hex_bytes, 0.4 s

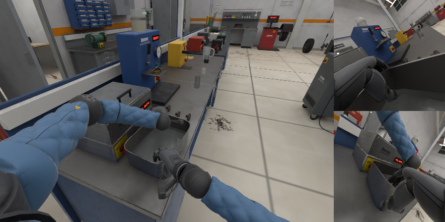R -26 493 384, -31 89 33, -29 -42 86, 47, tips 17 15 123, 26 78 125, 6 79 125, -15 78 121. L -33 501 708, -5 87 49, 19 49 -85, 47, tips 17 -15 123, 26 -78 125, 6 -79 125, -15 -79 121. Head 36 32. Camera 566, 0 53 85, 100 0 0

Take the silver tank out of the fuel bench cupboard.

800800800800800800A727FF8588017FE7A48038007A37FA8087A2801800800800800800800A577FF7A88017FE85C80380085D7FA808859801800800
